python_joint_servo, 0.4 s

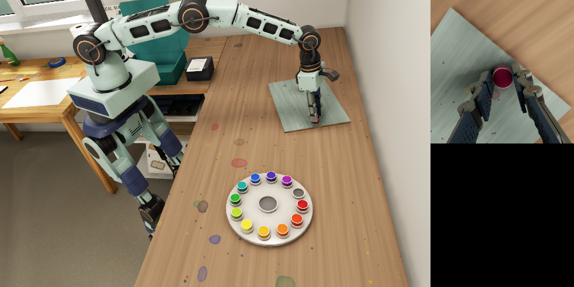R joints -26 76 3 41 -8 56 31, 685 307 47, 15 0 -99, -1 -100 0, 28. Torso joints 417. Base. Camera 928 -554 745, -49 56 -67, 83 52 -17
arm.servo_j([-0.445, 1.321, 0.056, 0.709, -0.143, 0.984, 0.536])
arm.gripper.move(0.028)
torso.move(0.417)
base.move(0.000, 0.000, 0.000)

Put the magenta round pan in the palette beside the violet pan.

arm.servo_j([-0.431, 1.264, 0.056, 0.750, -0.140, 1.001, 0.530])
arm.gripper.move(0.019)
